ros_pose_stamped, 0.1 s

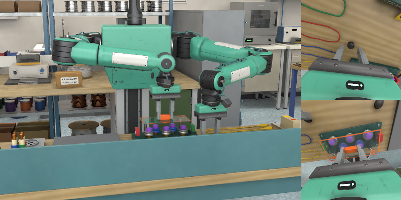R 524 60 94, 0 0 -100, 6 -100 0, 39. L 626 210 40, 0 0 -100, 15 -99 0, 44. Base. Camera 1965 -222 500, -96 15 -23, 15 99 0
right_pose: {position: {x: 0.5240, y: 0.0602, z: 0.0942}, orientation: {x: 1.000, y: 0.029, z: -0.002, w: 0.000}}
right_gripper: {position: 0.0391}
left_pose: {position: {x: 0.6262, y: 0.2097, z: 0.0396}, orientation: {x: 0.997, y: 0.076, z: 0.000, w: 0.001}}
left_gripper: {position: 0.0439}
base: {forward: 0.0000, left: 0.0000, turn_left: 0.000}

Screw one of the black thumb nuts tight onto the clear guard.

right_pose: {position: {x: 0.5239, y: 0.0604, z: 0.0874}, orientation: {x: 1.000, y: 0.029, z: -0.002, w: 0.000}}
right_gripper: {position: 0.0294}
left_pose: {position: {x: 0.6262, y: 0.2096, z: 0.0396}, orientation: {x: 0.997, y: 0.076, z: 0.000, w: 0.001}}
